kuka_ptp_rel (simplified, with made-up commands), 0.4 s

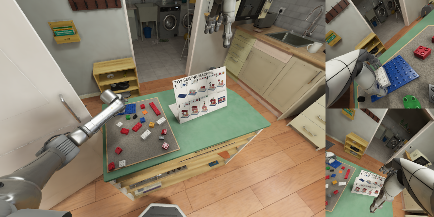R joints 89 59 -39 100 -103 100 -133, 584 -145 591, 0 0 -100, 99 16 0, 104, tips 9 -10 133, 25 112 135, 6 113 135, -11 113 131. L joints 34 32 -36 70 19 -55 48, 764 331 42, 2 -1 -100, -98 -20 -2, 67, tips 12 -9 134, 26 -92 135, 7 -92 135, -11 -47 61. Torso joints 889. Base. Camera 136 3 736, 67 3 -74, 4 -100 0

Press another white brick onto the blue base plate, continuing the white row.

R: PTP_REL {A1 -0.02, A2 0.07, A3 0.05, A4 0.09, A5 0.04, A6 0.01, A7 0.03}
L: PTP_REL {A1 -5.04, A2 4.02, A3 -1.29, A4 17.63, A5 3.67, A6 -5.14, A7 -5.72}
L: GRIP(85.1)
L: SET_thumb({thumb_x -0.3, thumb_y 3.9, thumb_z 0.0})
L: SET_index({index_x 0.0, index_y -4.4, index_z 0.2})
L: SET_middle({middle_x 0.0, middle_y -6.8, middle_z 0.1})
L: SET_ring({ring_x 0.1, ring_y 2.4, ring_z 6.8})
